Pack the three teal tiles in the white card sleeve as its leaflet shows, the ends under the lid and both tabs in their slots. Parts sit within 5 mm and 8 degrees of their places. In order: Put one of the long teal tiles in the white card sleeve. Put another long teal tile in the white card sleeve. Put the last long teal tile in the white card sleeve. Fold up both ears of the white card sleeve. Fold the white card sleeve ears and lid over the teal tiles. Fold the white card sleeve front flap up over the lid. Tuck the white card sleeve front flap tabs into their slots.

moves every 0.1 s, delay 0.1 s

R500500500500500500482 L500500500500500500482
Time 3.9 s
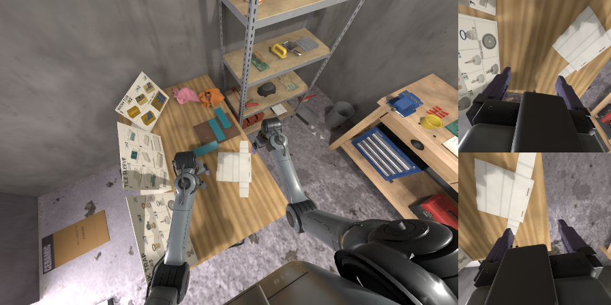C566 R543699342500600500589500545094e563649253 L461688297500600500589500546094e457646208

R499503493500502499500 L497503498500499500500
R498507483500504497500 L493507495500496500500
R498513471501506495500 L489511491500493500500
R497518461501509493500 L485515489500491500500
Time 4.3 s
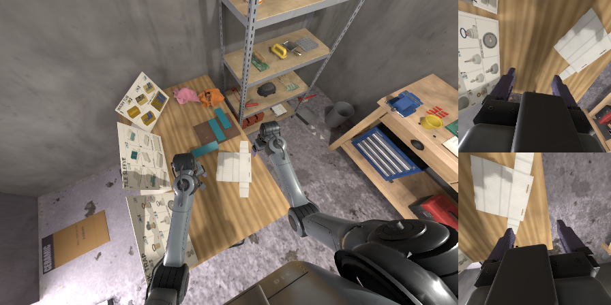C566 R542702335504600501591496540076e567651248 L458691295500600500586500551076e456647206

R496522452501512492500 L481519487500490500500
R495525447501513491500 L478521485500488500500
R494526444501513490500 L478521485500487500500
R494525444501513490500 L477522485500488500500
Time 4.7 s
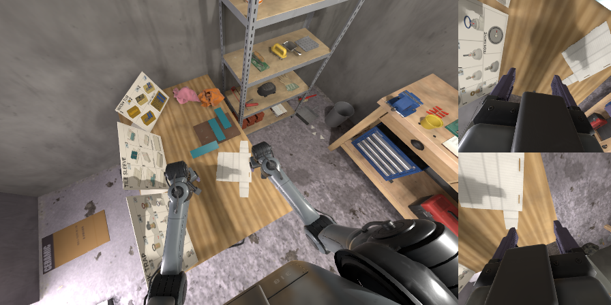C566 R540714308521598500596480519076e582650238 L448701288500600500574500567076e455649199

R495525444501513491500 L477522485500488500500
R495525443501514491500 L477522485500487501500
R495523446501513491500 L479520486500488501500
R495520453501511492500 L481517487500490500500
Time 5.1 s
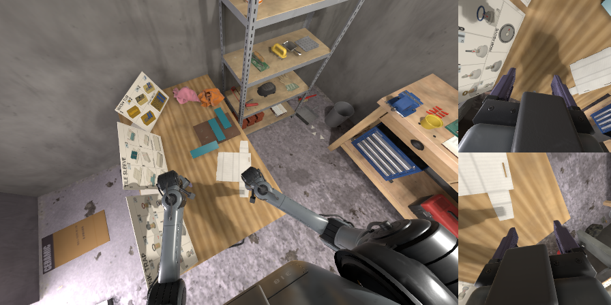C566 R538723287533594498594467502076e591648238 L439709282500600500562500578076e455650194

R496516463500509494500 L486514490501492500500
R497511473500507495500 L490510493501494500500
R498506484500504497500 L494506496500496500500
R499502495
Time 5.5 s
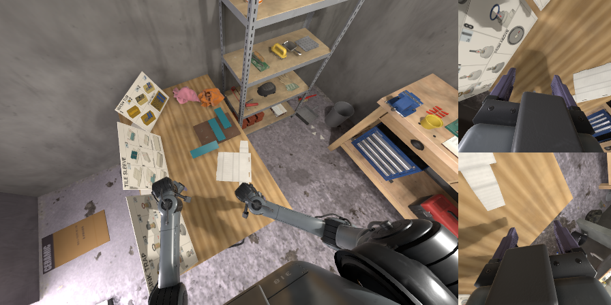C566 R537729274540592495591460491076e590649239 L434714279500600500554500584076e456651192

hold
hold
hold
B500499501
B500496505
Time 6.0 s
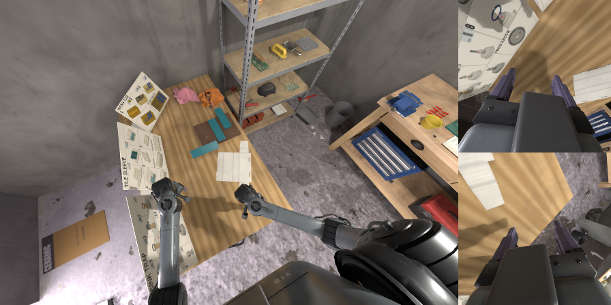C566 R537729274540592495591460492076e590649239 L434714279500600500554500584076e456651192

B500492511
B499488516
B499484521
B500481526
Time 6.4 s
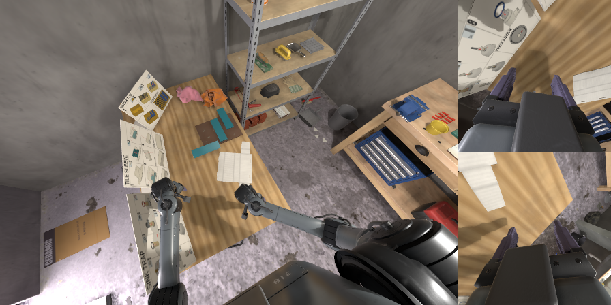C566 R537729279540592495591460493076e591649245 L434714283500600500553500585076e457651196

B500477531
B499473536
B499470540
B500467545
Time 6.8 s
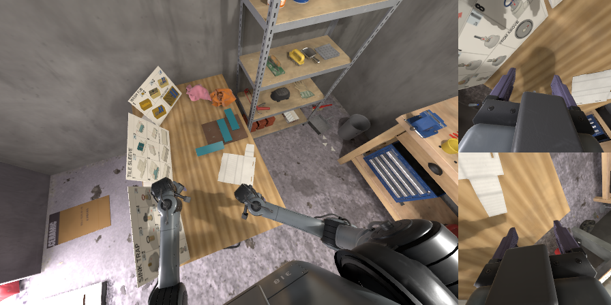C567 R540728279540592496591460495076e594648245 L437713280500600500551500586076e462650194

B500463549
B500460553
B500457557
B500454561
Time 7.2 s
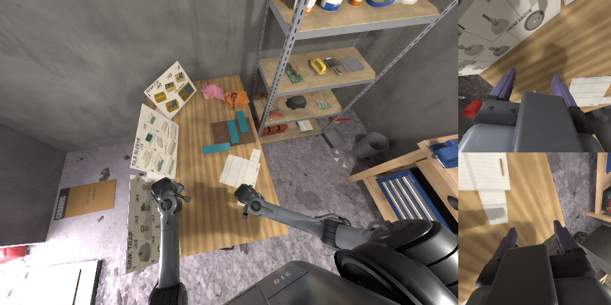C566 R542732284540592497592460497076e596652249 L439717282500600500549500587076e464654197

B500452565
B501450568
B501447571
B501445574
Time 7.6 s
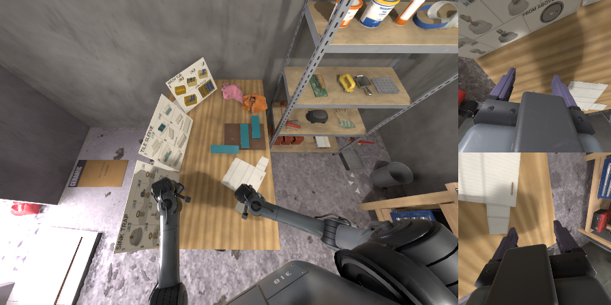C565 R543731288540592497592460498076e597651253 L440716285500600500548500588076e465653200

B501443576
B501442578
B501440580
B501439582
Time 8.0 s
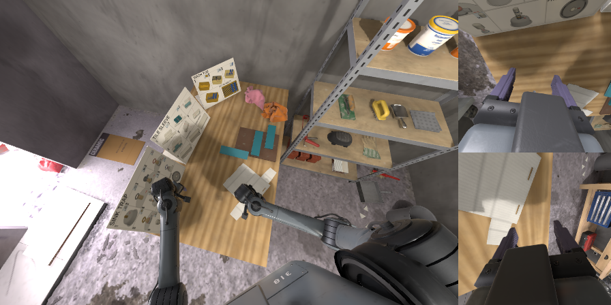C566 R538729282540592497592460497076e593649250 L434714281500600500549500587076e462651195

B502438583
B502438584
B502437584
B502437584
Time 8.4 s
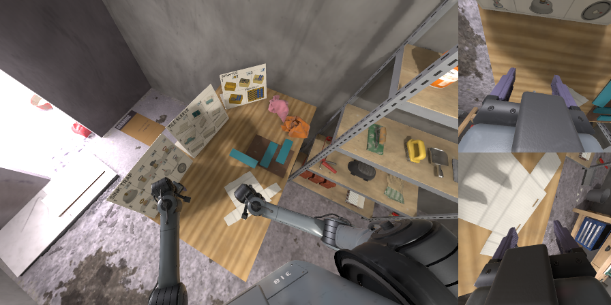C566 R541730282540592497592460499076e595650247 L438716279500600500548500588076e463652194

B502437585
B501438584
B501438583
B501438583
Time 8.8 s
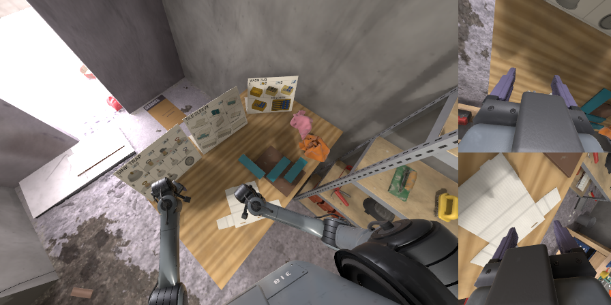C566 R538729282540592498592460500076e592649248 L435715278500600500546500589076e461651194

B502439581
B502441579
B501442578
B501444575
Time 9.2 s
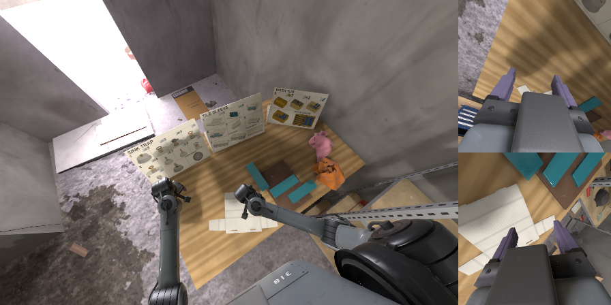C566 R542728284540592497592460498076e596648249 L439713281500600500548500588076e464650196

B501446572
B501448570
B500451567
B500453563
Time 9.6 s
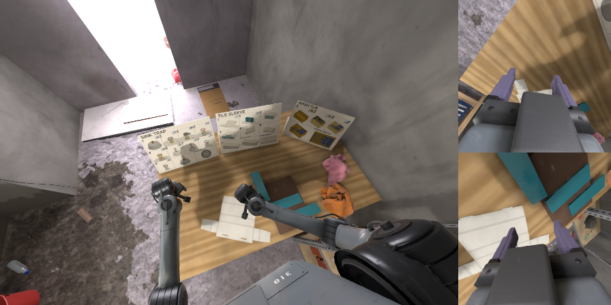C566 R543730280540592497592460496076e598650247 L440715279500600500550500587076e466652194

B500455560
B500458556
B500462552
B500465548
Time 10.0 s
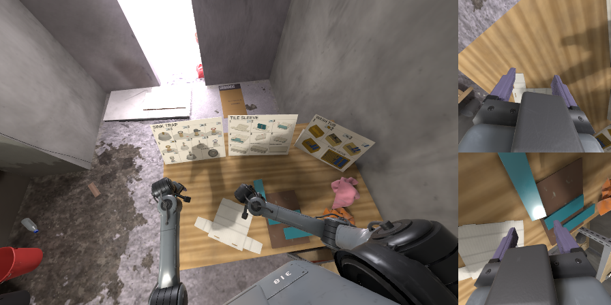C566 R539729280540592497592460497076e593649246 L436715279500600500549500587076e461651194

B500468544
B499471539
B499474534
B499478529
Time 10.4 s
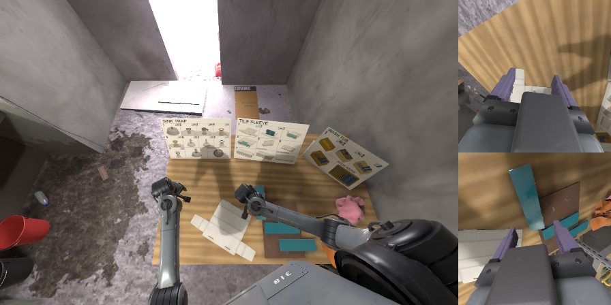C566 R543730276540592496591460494076e597650242 L440716278500600500552500586076e464652192

B500482524
B500486519
B499490514
B499494509
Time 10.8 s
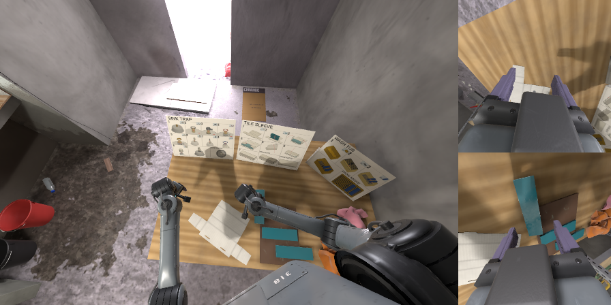C566 R538728277540592495591460492076e591648241 L434713282500600500554500584076e456650195

hold
hold
hold
L500500500
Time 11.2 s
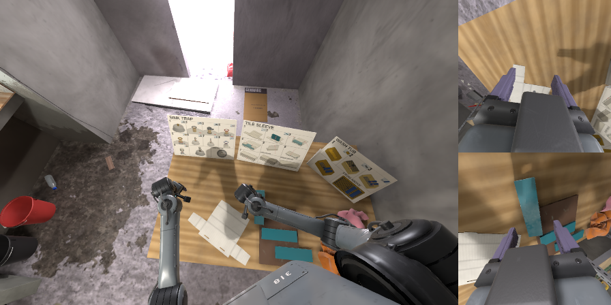C566 R537728276539592494591460491076e590648240 L434714282500600500555500584076e455650195

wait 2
R500502500 L500502500
R500508500e500508500 L500508500e500508500
R500516500e500517500 L500516500e500517500
R500522500e500521500 L500522499e500521500
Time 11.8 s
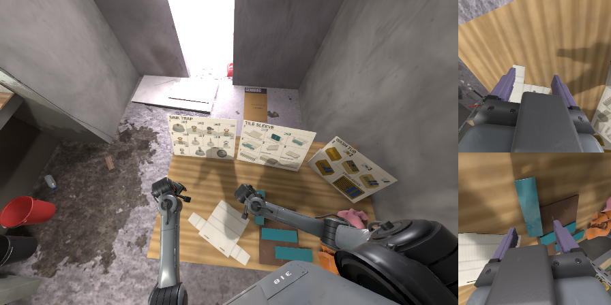C566 R537731276539592494591460491076e590652240 L434716282500600500555500584076e456653195

R500524500e499521499 L500524500e501520500
R500523500e499520499 L500523500e501520500
R500517500e501520501 L500518500e500520500
R500509500e503515502 L500509500e499516499
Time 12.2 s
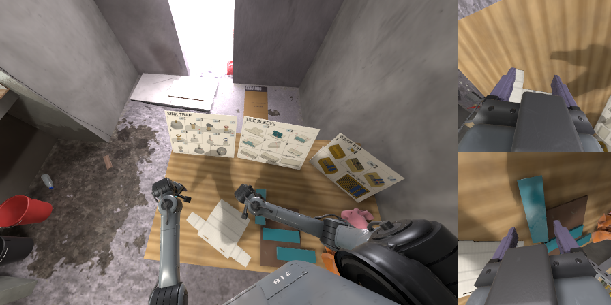C566 R538733277540592494591460491076e590653242 L435718282500600500554500584076e457655196

hold
L500500500
hold
hold
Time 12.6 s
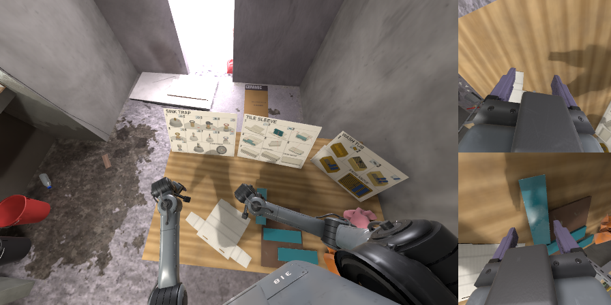C567 R533732271540592495591460492076e587653236 L430718275500600500554500584076e452655189

R501502500
R505507498
R511512495
R515517493500501499500
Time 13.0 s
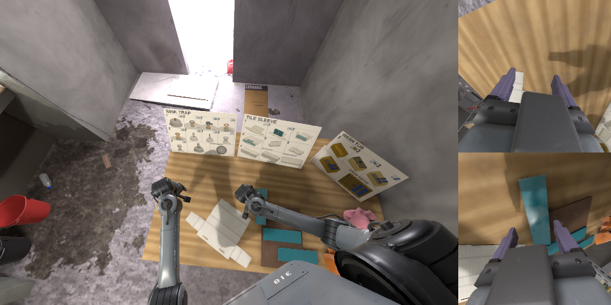C567 R535735270540592495591460492076e587653234 L430718275500600500554500584076e452655189

R517520494
R513519496
R510517497
R506513499
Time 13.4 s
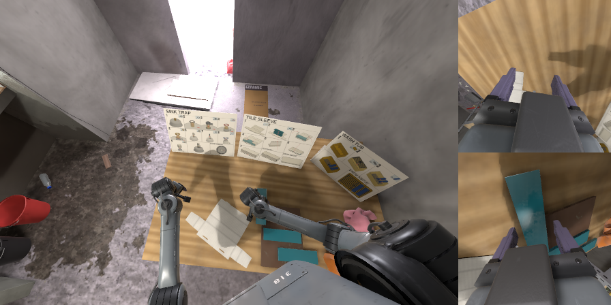C567 R542744268540591494591459491076e587653230 L430718275500600500554500584076e452655189

R504509500
R502505500
R502504499
hold
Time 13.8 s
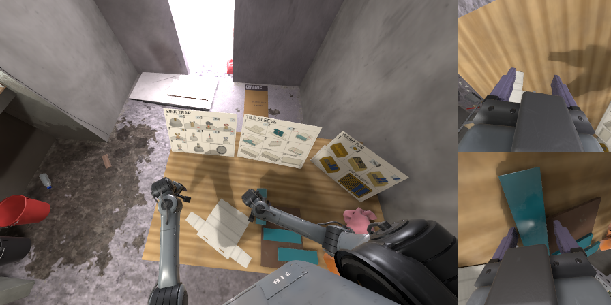C567 R543746268540591494591460491075e587653229 L430718275500600500554500584076e452655189

hold
R501502500500501499460
R501502500500501499460
R501502500500500499460
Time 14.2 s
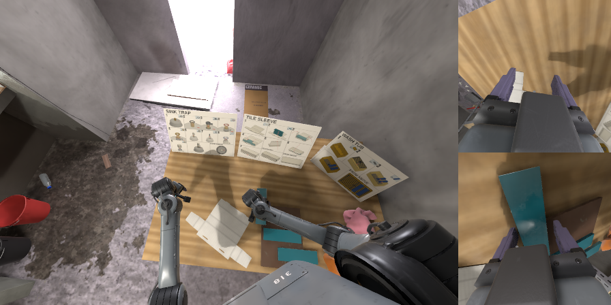C567 R543746268540592494591460490073e587653229 L430718275500600500554500584076e452655189

R501502500500500499460
R501500499500500500460
R501500499500500500490
R501500500499500499490
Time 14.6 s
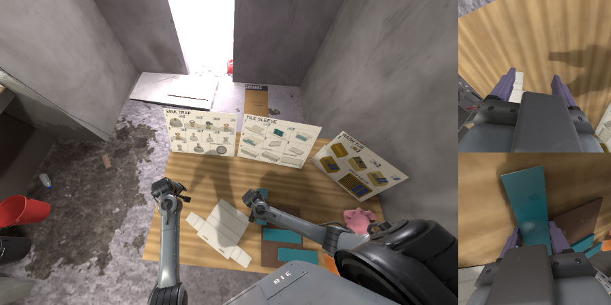C567 R543747268540592495591460491058e587653229 L430718275500600500554500584076e452655189

R501499500499500499490
R501496500500500500500
R500486500
R499476500
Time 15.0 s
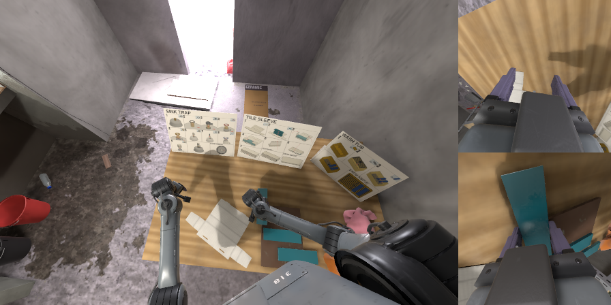C567 R543744268540591494591459491057e588653230 L430718275500600500554500584076e452655189

R497468498
R494466495500499500500
R486475492499494502500
R479487488498489504500
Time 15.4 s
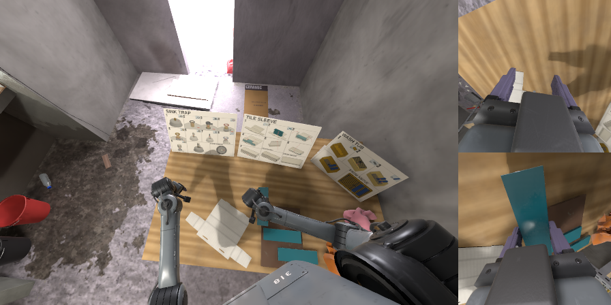C567 R540731266539592496592461495057e594650233 L430718275500600500554500584076e452655189

R471496482497485505500
R466501479497483506500
R464503478497483507500
R465503478497484507500
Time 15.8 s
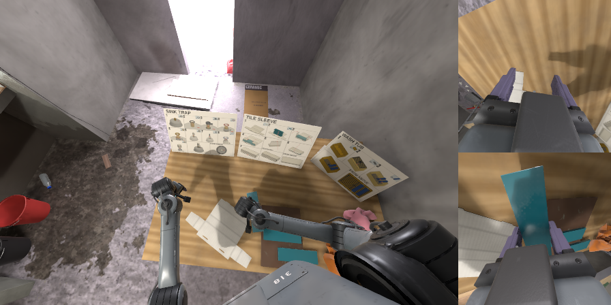C567 R524731256530595501593471522057e591652233 L430718275500600500554500584076e452655189

R465503477497484507500
R464503477497483507500
R464502477497483507500
R464502477497483506500
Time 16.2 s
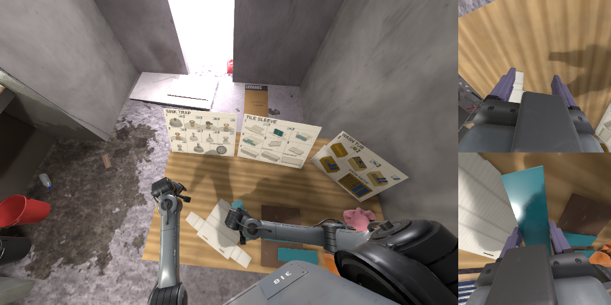C567 R509733245520598503586481547057e584654232 L430718275500600500554500584076e452655189

R464502477498483506500
R464502477497483507500
R465502477497484507500
R465503476497484507500
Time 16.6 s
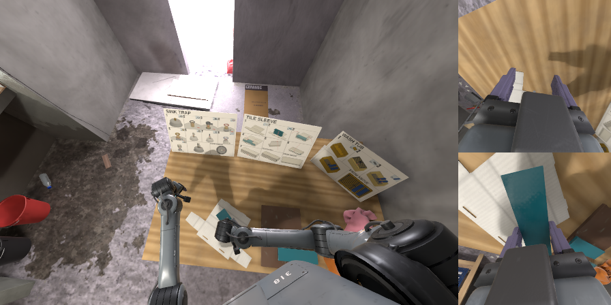C567 R493734235509600503573491568057e576655231 L430718275500600500554500584076e452655189

R466503478497483507500
R469503479497484506500
R476506484498489504500
R483510489499493503500
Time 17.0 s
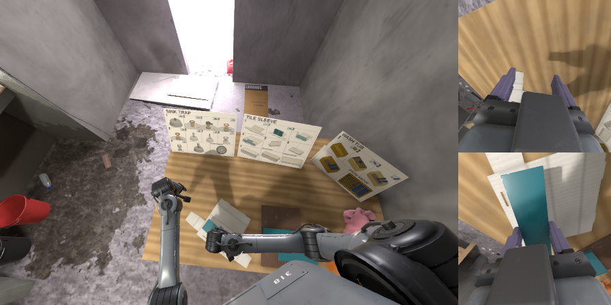C567 R481736227502600500558499581057e567656229 L430718275500600500554500584076e452655189

R491514494499496502500
R497516497
R500511499
hold
